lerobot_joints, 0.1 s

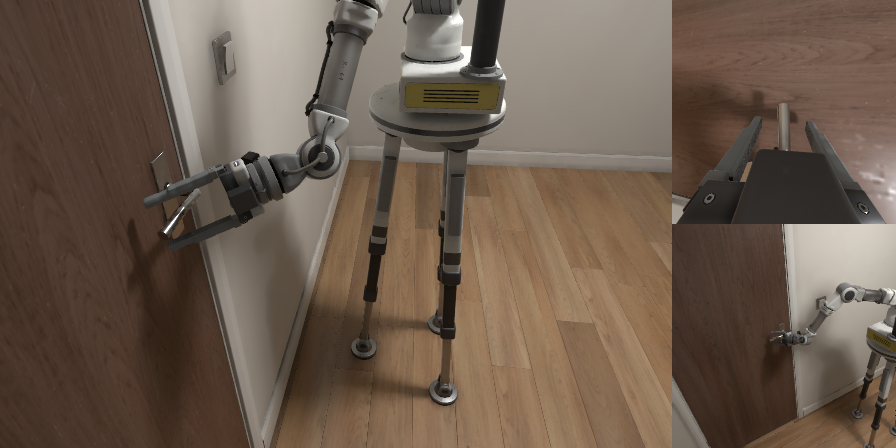R joints -73 69 -2 76 -123 52 69, 408 658 1018, 85 47 -23, 26 0 97, 64. Torso joints 416. Camera 71 1165 1386, 14 -81 -57, -99 -15 -3
{"j1.pos": -72.9, "j2.pos": 68.7, "j3.pos": -2.1, "j4.pos": 75.9, "j5.pos": -123.4, "j6.pos": 52.0, "j7.pos": 68.7, "grip.pos": 80, "t1.pos": 416.1}

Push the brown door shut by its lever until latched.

{"j1.pos": -74.6, "j2.pos": 65.7, "j3.pos": -1.6, "j4.pos": 81.6, "j5.pos": -123.3, "j6.pos": 54.7, "j7.pos": 70.6, "grip.pos": 80, "t1.pos": 416.2}
